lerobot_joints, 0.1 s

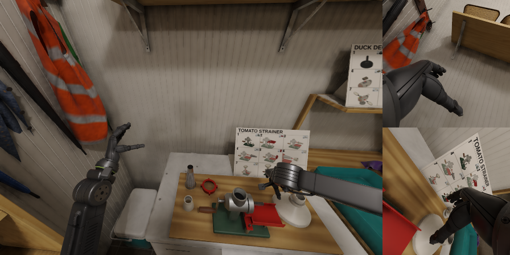R joints 85 66 -105 118 -141 73 -119, 491 -325 171, -8 -34 -94, 100 -5 -6, 81, tips 12 -12 102, 17 91 103, 3 91 104, -11 90 101, -23 84 88. L joints -1 14 13 133 34 -25 51, 509 242 400, 77 -63 0, -53 -64 -55, 81, tips 13 10 103, 18 -89 104, 3 -90 105, -11 -90 102, -24 -88 86. Torso joints 843. Base. Camera 142 5 684, 84 6 -54, 7 -100 0
{"right_j1.pos": 85.2, "right_j2.pos": 66.3, "right_j3.pos": -104.8, "right_j4.pos": 118.2, "right_j5.pos": -141.0, "right_j6.pos": 73.2, "right_j7.pos": -119.2, "right_grip.pos": 100, "right_thumb_x.pos": 12.3, "right_thumb_y.pos": -11.6, "right_thumb_z.pos": 102.3, "right_index_x.pos": 17.2, "right_index_y.pos": 91.2, "right_index_z.pos": 103.4, "right_middle_x.pos": 2.9, "right_middle_y.pos": 90.6, "right_middle_z.pos": 104.3, "right_ring_x.pos": -10.7, "right_ring_y.pos": 90.0, "right_ring_z.pos": 101.3, "right_little_x.pos": -23.3, "right_little_y.pos": 83.7, "right_little_z.pos": 88.0, "left_j1.pos": -0.7, "left_j2.pos": 13.9, "left_j3.pos": 12.7, "left_j4.pos": 133.0, "left_j5.pos": 34.0, "left_j6.pos": -24.8, "left_j7.pos": 50.8, "left_grip.pos": 100, "left_thumb_x.pos": 12.7, "left_thumb_y.pos": 10.4, "left_thumb_z.pos": 103.3, "left_index_x.pos": 17.7, "left_index_y.pos": -89.1, "left_index_z.pos": 104.2, "left_middle_x.pos": 3.3, "left_middle_y.pos": -89.6, "left_middle_z.pos": 105.2, "left_ring_x.pos": -10.5, "left_ring_y.pos": -90.1, "left_ring_z.pos": 102.1, "left_little_x.pos": -23.6, "left_little_y.pos": -87.9, "left_little_z.pos": 85.7, "t1.pos": 842.8, "forward.pos": 0.0, "left.pos": 0.0, "turn_left.pos": 0.0}

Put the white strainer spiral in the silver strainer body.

{"right_j1.pos": 92.2, "right_j2.pos": 50.0, "right_j3.pos": -117.4, "right_j4.pos": 99.3, "right_j5.pos": -142.4, "right_j6.pos": 78.3, "right_j7.pos": -122.7, "right_grip.pos": 88, "right_thumb_x.pos": 12.3, "right_thumb_y.pos": -2.6, "right_thumb_z.pos": 104.3, "right_index_x.pos": 17.2, "right_index_y.pos": 78.2, "right_index_z.pos": 105.4, "right_middle_x.pos": 2.9, "right_middle_y.pos": 79.6, "right_middle_z.pos": 105.3, "right_ring_x.pos": -10.8, "right_ring_y.pos": 82.7, "right_ring_z.pos": 102.2, "right_little_x.pos": -23.3, "right_little_y.pos": 79.7, "right_little_z.pos": 90.0, "left_j1.pos": -0.9, "left_j2.pos": 14.0, "left_j3.pos": 12.7, "left_j4.pos": 133.1, "left_j5.pos": 34.2, "left_j6.pos": -24.8, "left_j7.pos": 50.8, "left_grip.pos": 100, "left_thumb_x.pos": 12.7, "left_thumb_y.pos": 10.3, "left_thumb_z.pos": 103.3, "left_index_x.pos": 17.8, "left_index_y.pos": -89.0, "left_index_z.pos": 104.3, "left_middle_x.pos": 3.3, "left_middle_y.pos": -89.5, "left_middle_z.pos": 105.2, "left_ring_x.pos": -10.6, "left_ring_y.pos": -90.1, "left_ring_z.pos": 102.1, "left_little_x.pos": -23.7, "left_little_y.pos": -87.9, "left_little_z.pos": 85.7, "t1.pos": 842.7, "forward.pos": 0.0, "left.pos": 0.0, "turn_left.pos": 0.0}
